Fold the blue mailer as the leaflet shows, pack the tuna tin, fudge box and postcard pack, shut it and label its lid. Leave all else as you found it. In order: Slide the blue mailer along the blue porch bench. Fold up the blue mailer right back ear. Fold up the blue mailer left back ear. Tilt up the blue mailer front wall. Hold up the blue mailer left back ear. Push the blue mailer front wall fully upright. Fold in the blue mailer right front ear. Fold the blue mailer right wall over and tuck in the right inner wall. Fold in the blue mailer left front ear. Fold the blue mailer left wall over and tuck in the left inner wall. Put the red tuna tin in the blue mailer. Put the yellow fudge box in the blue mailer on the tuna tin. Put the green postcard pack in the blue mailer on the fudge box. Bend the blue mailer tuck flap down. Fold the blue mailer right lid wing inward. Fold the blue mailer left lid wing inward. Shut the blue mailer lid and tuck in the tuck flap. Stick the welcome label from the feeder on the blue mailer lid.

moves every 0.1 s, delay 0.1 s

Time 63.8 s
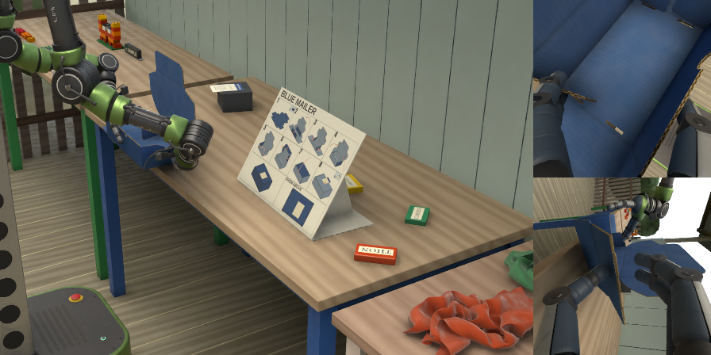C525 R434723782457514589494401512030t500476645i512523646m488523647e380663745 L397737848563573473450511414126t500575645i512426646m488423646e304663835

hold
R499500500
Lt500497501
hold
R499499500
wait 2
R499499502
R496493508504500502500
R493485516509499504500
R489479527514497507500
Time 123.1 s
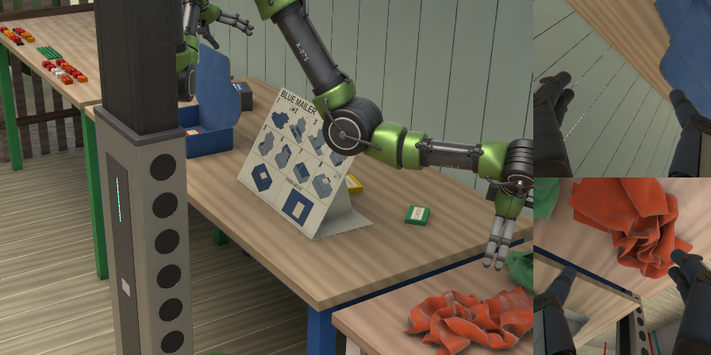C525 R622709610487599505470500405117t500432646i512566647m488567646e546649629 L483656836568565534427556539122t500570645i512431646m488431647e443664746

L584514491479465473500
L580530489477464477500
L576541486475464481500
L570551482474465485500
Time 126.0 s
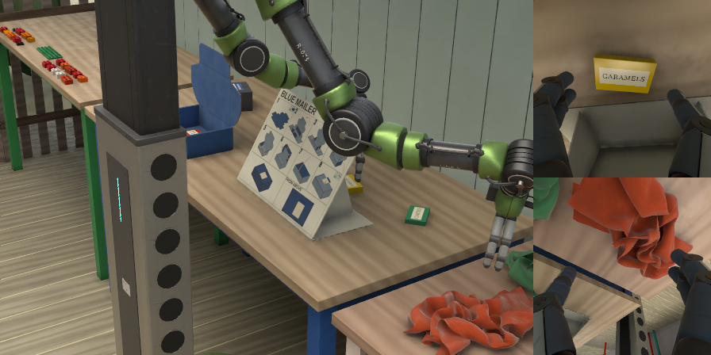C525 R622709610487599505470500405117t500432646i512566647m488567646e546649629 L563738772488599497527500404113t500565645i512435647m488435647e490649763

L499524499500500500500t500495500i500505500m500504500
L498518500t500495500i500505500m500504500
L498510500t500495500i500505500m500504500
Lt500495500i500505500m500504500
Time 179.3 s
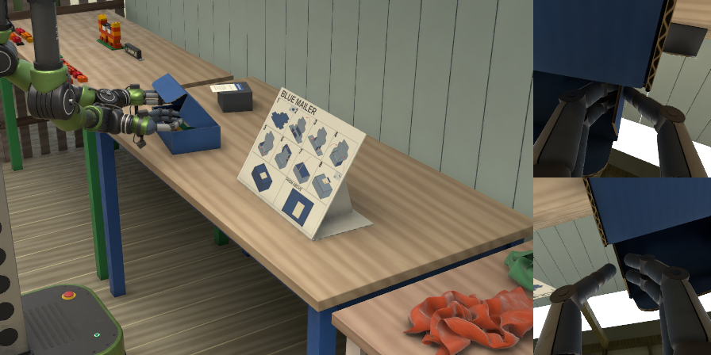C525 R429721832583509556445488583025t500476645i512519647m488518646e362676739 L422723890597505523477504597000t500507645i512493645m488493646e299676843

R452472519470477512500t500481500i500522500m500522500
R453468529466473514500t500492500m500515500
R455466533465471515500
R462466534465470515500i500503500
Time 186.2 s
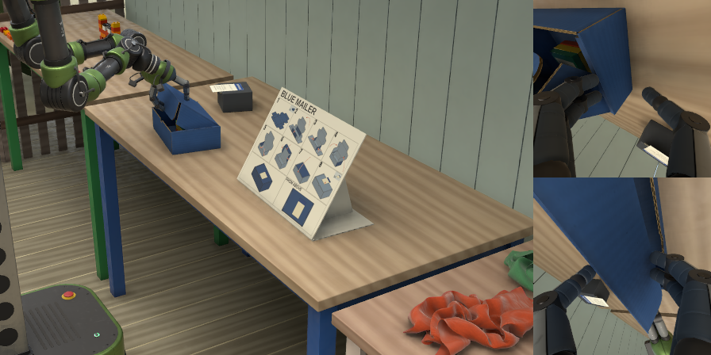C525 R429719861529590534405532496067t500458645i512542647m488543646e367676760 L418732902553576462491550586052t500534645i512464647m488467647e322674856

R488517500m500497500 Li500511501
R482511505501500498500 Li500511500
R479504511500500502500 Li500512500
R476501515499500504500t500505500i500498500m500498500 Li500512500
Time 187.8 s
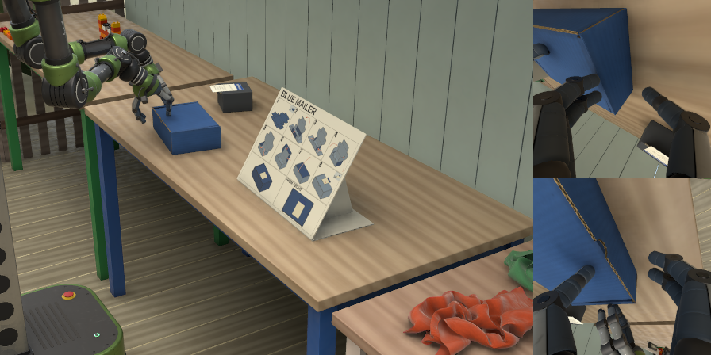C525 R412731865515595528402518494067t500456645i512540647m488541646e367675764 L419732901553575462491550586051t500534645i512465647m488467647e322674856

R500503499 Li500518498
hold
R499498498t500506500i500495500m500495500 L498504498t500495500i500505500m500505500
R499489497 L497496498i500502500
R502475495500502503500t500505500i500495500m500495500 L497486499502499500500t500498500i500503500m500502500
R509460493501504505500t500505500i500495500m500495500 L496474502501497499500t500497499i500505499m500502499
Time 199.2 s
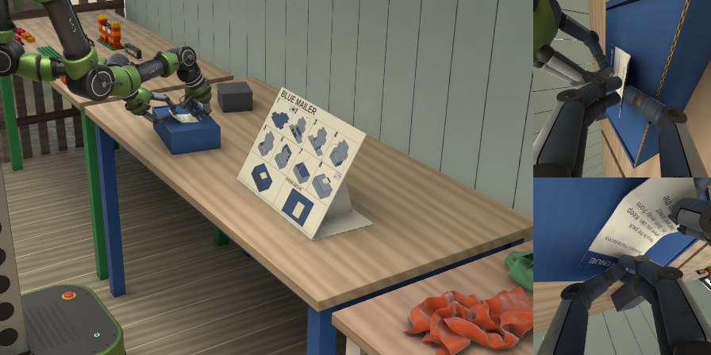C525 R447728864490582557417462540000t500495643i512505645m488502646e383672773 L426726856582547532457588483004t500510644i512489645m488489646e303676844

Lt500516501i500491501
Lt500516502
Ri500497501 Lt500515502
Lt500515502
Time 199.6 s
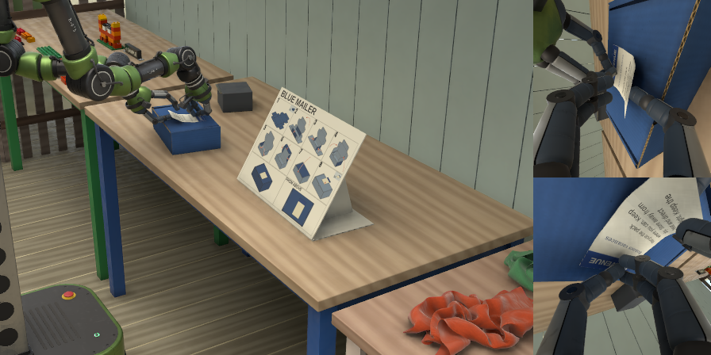C525 R447728864490582557416462540000t500494643i512505645m488502646e383672773 L427725856582547532457588483020t500517644i512481646m488480647e303676844

Lt500514502i500499500
L499505500500500501500t500514503
Ri500497500 L499503500499500503500t500514503
L500502500498500505500t500514503
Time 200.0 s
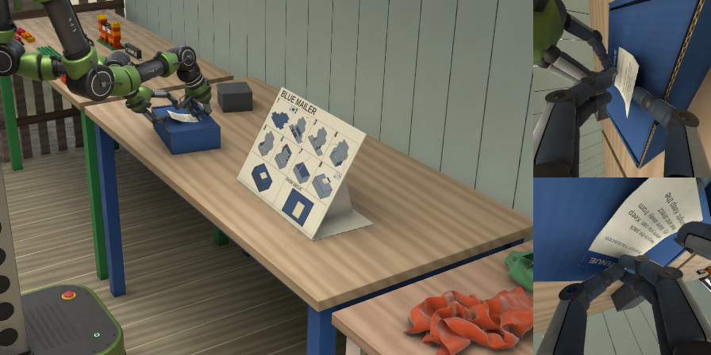C525 R447728864490582557416462540000t500494643i512505645m488503646e383672773 L427724856582548532455588482023t500521644i512480646m488480647e304676844

L500500500497500507500t500513503
L501499500497500508500
L501498501497500508500t500509502
L500497500497500509500t500506501
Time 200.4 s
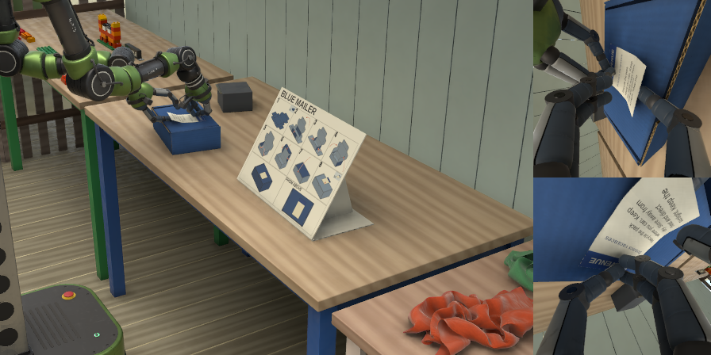C525 R447728864490582557417462540000t500494643i512505645m488503646e383672773 L427724856577556530448583480031t500529647i512480646m488480647e307676844

L497498499496500511500t500503500
L495499498495500513500t500501500
L492500497494500514500t500497499
L489498496495500512500t500496499
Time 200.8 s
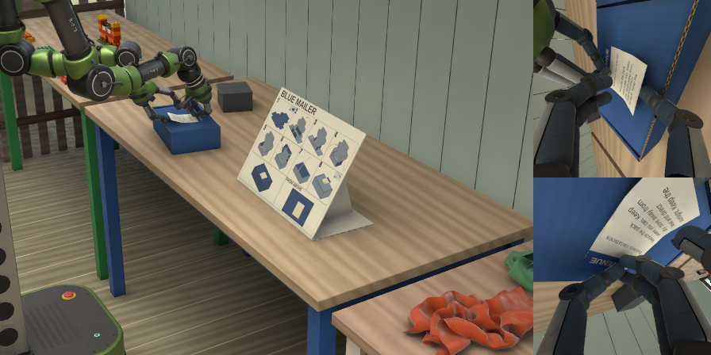C525 R447728864490582557417462540000t500494643i512506645m488503646e383672773 L426724856569567527438574476032t500529647i512480646m488480647e312676844

L488497495t500493499
L486497495t500494499
L484497494500500500500t500495499
L486497495
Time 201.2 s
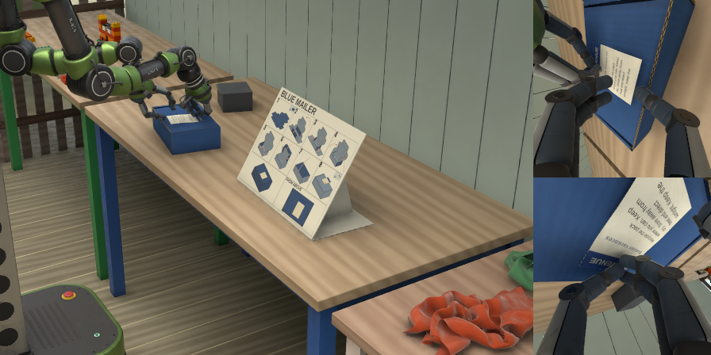C525 R447728864490582557417462540000t500494643i512505645m488503646e383672773 L421723854565572525433570474026t500523646i512480646m488480647e311676844

L491498497501500499500
Rt500500501i500496501
hold
Rm500499500
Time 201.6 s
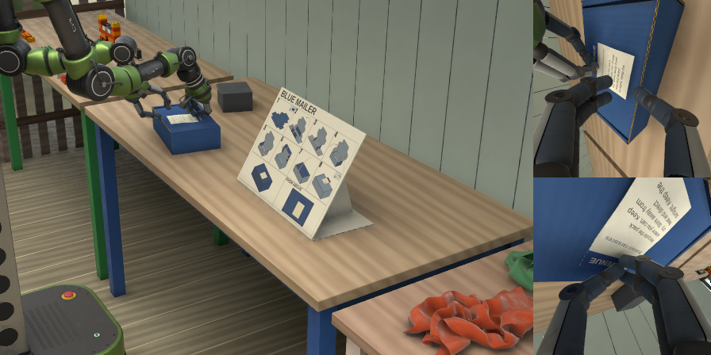C525 R447728864490582557417462540000t500494644i512505645m488503646e383672773 L419722854566571526434571475024t500521645i512480646m488480647e308676844

hold
R497510498m500499500 L499499499
R497504498 L492495497
R495498497 L483490497
R487497494 L472485511
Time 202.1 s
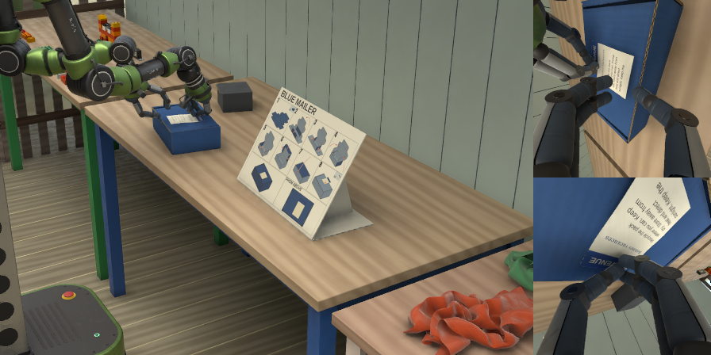C525 R447727864490582557417462540000t500494644i512504646m488503646e382672773 L417721853566571526434571474024t500521645i512480646m488480647e306676844

R480499491t500501500 L463483529
R480504491 L460482548
R486509494 L461484560
L465487566
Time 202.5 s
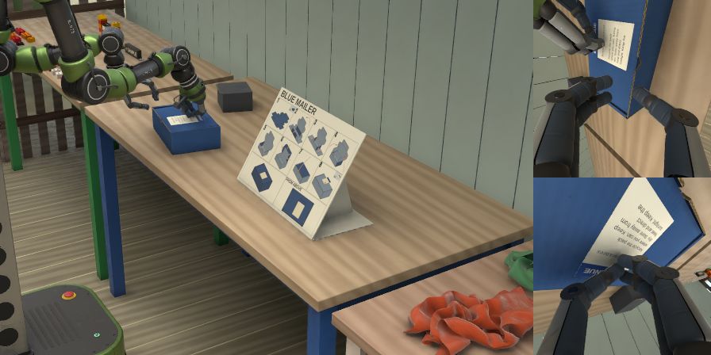C525 R442727862491582557416463540000t500494645i512503646m488503646e379673769 L406715865566571525434571474024t500521645i512480646m488480647e296676843

L469489566
R497503497 L475492555
R495497496 L481494541
R487497493 L489496524
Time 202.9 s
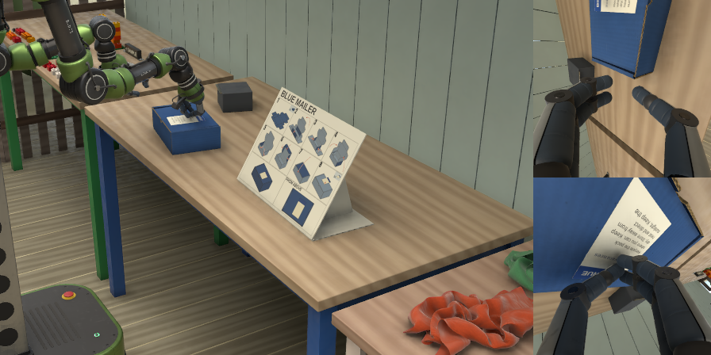C525 R441728861490582556416463540000t500494645i512503646m488503646e378673769 L397712884566571525434571474024t500521645i512480646m488480647e295676839

R480499491 L494497511
R482504492
R488509495
R495509498 L499500499500500500500
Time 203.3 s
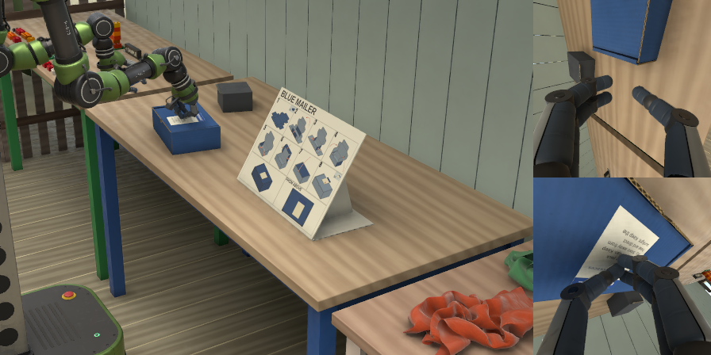C525 R436728859491582557416463540000t500494645i512503646m488503646e375674766 L395712887566571526434571475024t500521645i512480646m488480647e295676839

R498507498
R498502498
R495497497
R488496494
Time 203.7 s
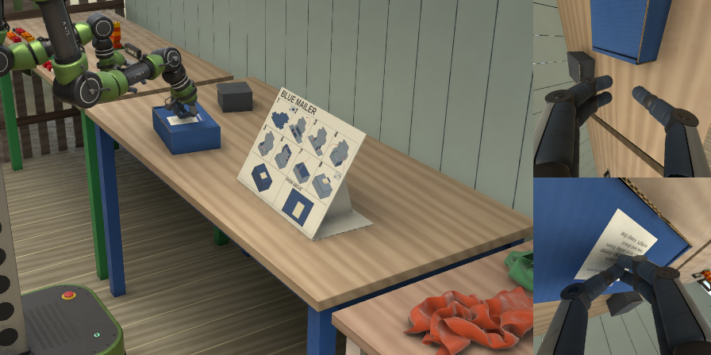C525 R436728859490582556417462540000t500494645i512503646m488503646e375675765 L396712887566571525434571475024t500521645i512480646m488480647e295676839

R481498492i500497500m500498500
R483504492i500498499m500499499
R489509495m500499499
R495509498i500499499
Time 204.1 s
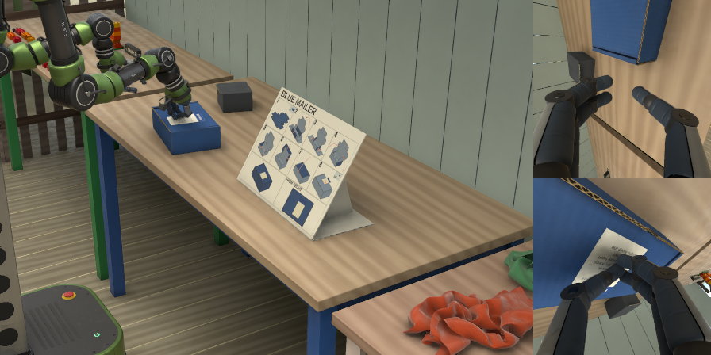C525 R431728857491582557416463540000t500494645i512502646m488502646e372675762 L395712887566571526434571475024t500521645i512480646m488480647e295676839

R498507499
R498502498
R498497498
R498492498
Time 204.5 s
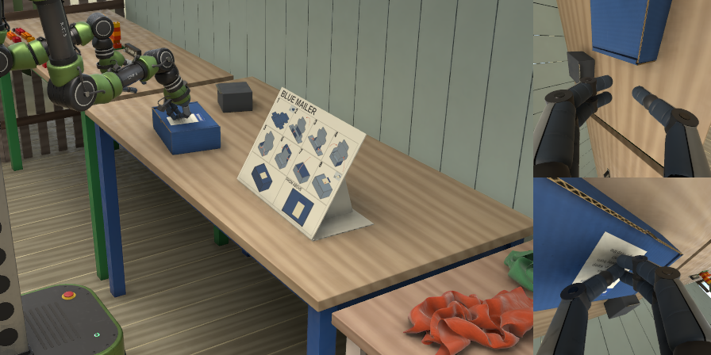C525 R431728857490582556417462540000t500494645i512503646m488502646e372675762 L396712887566571525434571475024t500521645i512480646m488480647e295676839

R499489499
R499489500
hold
hold
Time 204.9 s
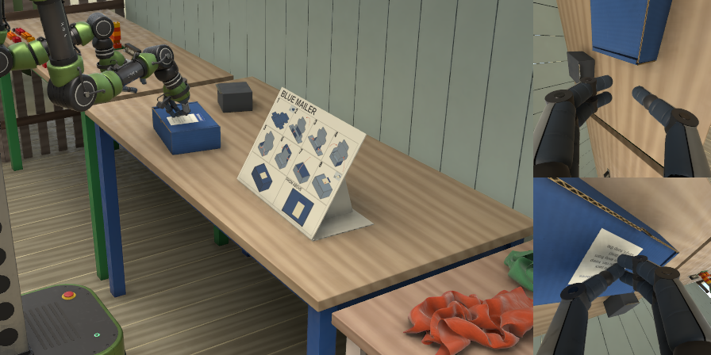C525 R430725857490582556417463540000t500494645i512503646m488502646e372675762 L396712887566571525434571475024t500521645i512480646m488480647e295676839

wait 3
R500499499
hold
R501499499 L499499498
hold
R500499500
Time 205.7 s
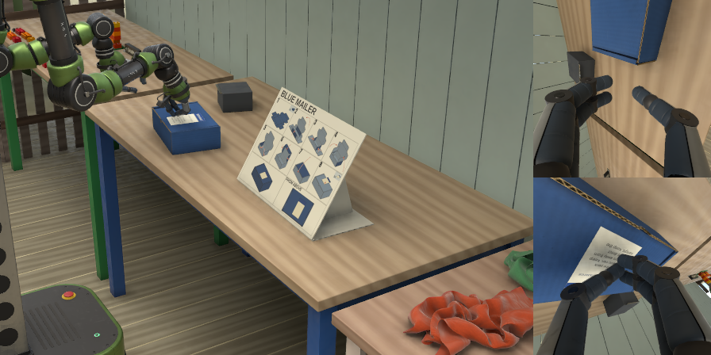C525 R431725857490582556416463540000t500494645i512503646m488502646e372675762 L396712887566571525434571475024t500521645i512480646m488480647e295676839

hold
hold
R499489499t500499500i500501500m500502500 Lt500508500i500491500m500491500
R500478496t500488501i500513501m500513501 Lt500513500i500487500m500487500
R504465483t500479501i500525501m500525501
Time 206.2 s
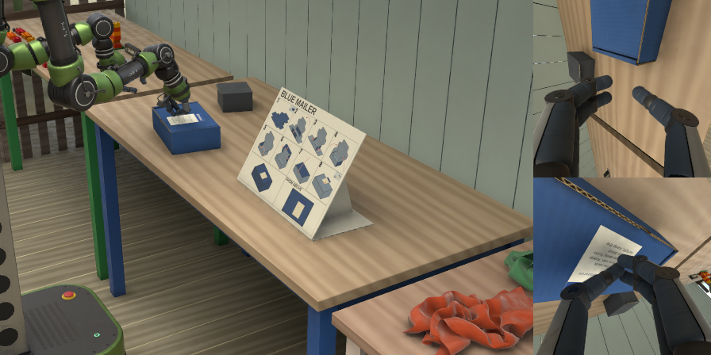C525 R431723857490582556416463540000t500494644i512504646m488504646e372675762 L396712887566571525434571475032t500525645i512476647m488476647e295676839

R508459467t500476501m500521501
R512460451t500482500i500520500m500520500
R515464440
R517468435
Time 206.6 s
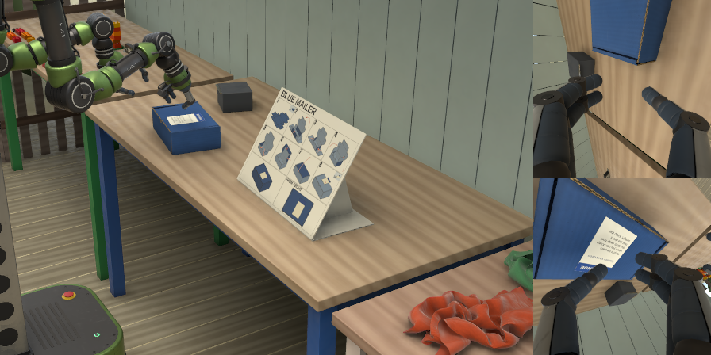C525 R434711847491582556416463540043t500469646i512529647m488528647e369676757 L396712887566571525434571475050t500534645i512467646m488467647e295676839

R516471435t500498500
R513476446
R510482460
R505490477
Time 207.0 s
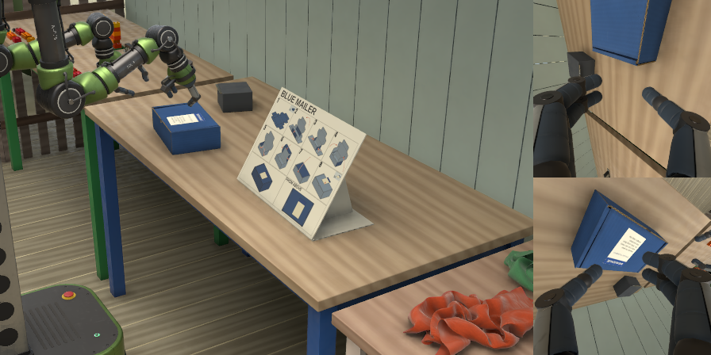C525 R439702827490582557417462540050t500466646i512533647m488533647e365676751 L396712887566571525434571475050t500534645i512467646m488467647e295676839

hold
hold
hold
hold
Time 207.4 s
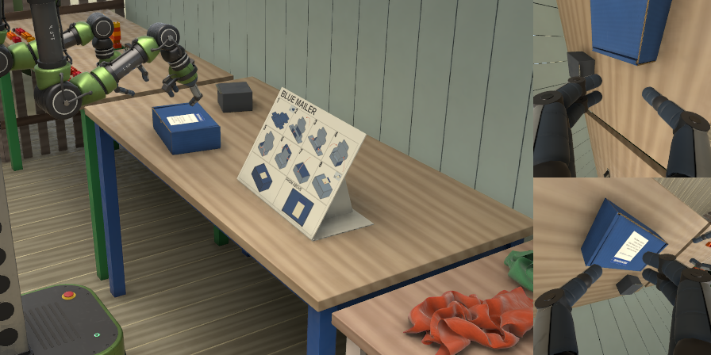C525 R440700823490582556416463540050t500466646i512533647m488533647e365676751 L396712887566571525434571475050t500534645i512467646m488467647e295676839

hold
hold
hold
hold
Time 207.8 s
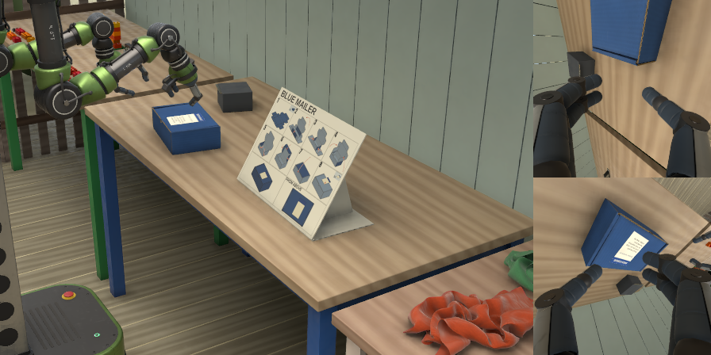C525 R440700823490582556416463540050t500466646i512533647m488533647e365676751 L396712887566571525434571475050t500534645i512467646m488467647e295676839

hold
hold
hold
hold
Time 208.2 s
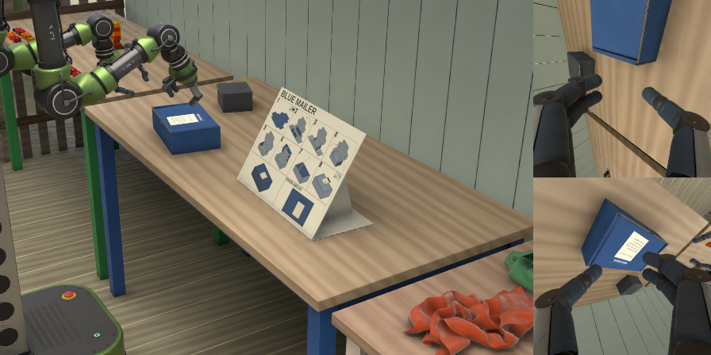C525 R440700823490582556417463540050t500466646i512533647m488533647e365676751 L396712887566571525434571475050t500534645i512467646m488467647e295676839

done
